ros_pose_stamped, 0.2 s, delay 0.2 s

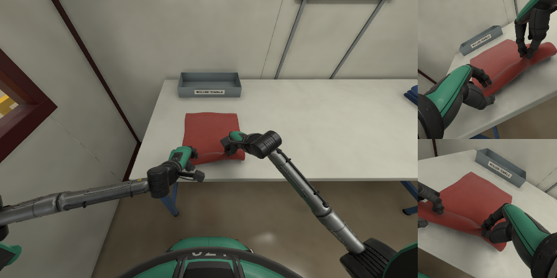R 456 -79 849, 1 25 -97, 100 8 3, 1, tips 14 37 125, 23 53 126, 6 55 125, -10 42 56, -22 42 51. L 422 62 827, 26 -25 -93, -96 4 -28, 27, tips 15 -27 124, 23 -69 125, 6 -69 125, -10 -40 66, -21 -39 60. Base. Head 0 46. Camera 114 0 1341, 64 0 -77, 0 -100 0
right_pose: {position: {x: 0.4565, y: -0.0794, z: 0.8494}, orientation: {x: -0.671, y: -0.731, z: -0.095, w: 0.081}}
right_gripper: {position: 0.0013}
right_thumb: {thumb_x: 0.0143, thumb_y: 0.0375, thumb_z: 0.1249}
right_index: {index_x: 0.0225, index_y: 0.0525, index_z: 0.1263}
right_middle: {middle_x: 0.0064, middle_y: 0.0551, middle_z: 0.1252}
right_ring: {ring_x: -0.0104, ring_y: 0.0424, ring_z: 0.0560}
right_little: {little_x: -0.0219, little_y: 0.0417, little_z: 0.0511}
left_pose: {position: {x: 0.4216, y: 0.0615, z: 0.8270}, orientation: {x: -0.666, y: 0.723, z: -0.183, w: 0.010}}
left_gripper: {position: 0.0272}
left_thumb: {thumb_x: 0.0153, thumb_y: -0.0268, thumb_z: 0.1241}
left_index: {index_x: 0.0235, index_y: -0.0690, index_z: 0.1253}
left_middle: {middle_x: 0.0061, middle_y: -0.0689, middle_z: 0.1248}
left_ring: {ring_x: -0.0097, ring_y: -0.0404, ring_z: 0.0661}
left_little: {little_x: -0.0213, little_y: -0.0392, little_z: 0.0597}
base: {forward: 0.0000, left: 0.0000, turn_left: 0.000}
head: {pan: -0.001, tilt: 0.799}

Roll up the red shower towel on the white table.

right_gripper: {position: 0.0000}
right_thumb: {thumb_x: 0.0176, thumb_y: 0.0628, thumb_z: 0.1147}
right_index: {index_x: 0.0201, index_y: 0.0388, index_z: 0.1209}
right_middle: {middle_x: 0.0056, middle_y: 0.0452, middle_z: 0.1198}
right_ring: {ring_x: -0.0106, ring_y: 0.0423, ring_z: 0.0560}
right_little: {little_x: -0.0211, little_y: 0.0409, little_z: 0.0517}
left_pose: {position: {x: 0.4208, y: 0.0617, z: 0.8228}, orientation: {x: -0.666, y: 0.723, z: -0.183, w: 0.010}}
left_gripper: {position: 0.0289}
left_thumb: {thumb_x: 0.0153, thumb_y: -0.0261, thumb_z: 0.1244}
left_index: {index_x: 0.0236, index_y: -0.0691, index_z: 0.1253}
left_middle: {middle_x: 0.0062, middle_y: -0.0685, middle_z: 0.1258}
left_ring: {ring_x: -0.0098, ring_y: -0.0407, ring_z: 0.0658}
left_little: {little_x: -0.0211, little_y: -0.0393, little_z: 0.0598}
